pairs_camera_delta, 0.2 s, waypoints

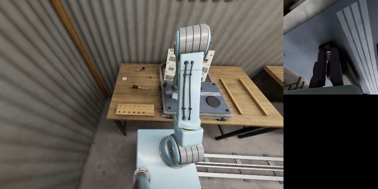R 258 15 780, 0 58 82, 30 -78 55, 8. Base. Head 0 55. Camera 742, 0 -57 -82

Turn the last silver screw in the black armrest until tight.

position x=+3 y=+1 z=+1 rotation rx=+0.0 ry=+17.3 rz=+23.9 grip=-8 | base forward=+0 left=+0 turn_left=+0.0
